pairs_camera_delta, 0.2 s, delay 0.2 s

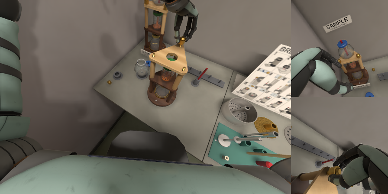R 134 -212 352, 9 57 82, 89 -41 18, 17, tips 13 23 104, 20 52 105, 5 53 106. L -37 -411 275, 34 48 81, -23 88 -42, 27, tips 12 -12 104, 12 -67 105, 5 -37 63. Base. Head 4 55. Camera 1321, -1 -43 -90

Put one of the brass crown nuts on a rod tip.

R: position x=+1 y=+3 z=+7 rotation rx=-0.9 ry=+0.5 rz=-0.2 grip=-15 thumb thumb_x=+0 thumb_y=+13 thumb_z=-4 index index_x=-1 index_y=-6 index_z=-2 middle middle_x=+0 middle_y=-8 middle_z=-3 | L: position x=+0 y=+0 z=+0 rotation rx=+0.0 ry=-0.1 rz=+0.0 grip=+1 thumb thumb_x=+0 thumb_y=+0 thumb_z=+0 index index_x=+0 index_y=+0 index_z=+0 middle middle_x=+0 middle_y=+0 middle_z=+0 | base forward=+0 left=+0 turn_left=+0.0
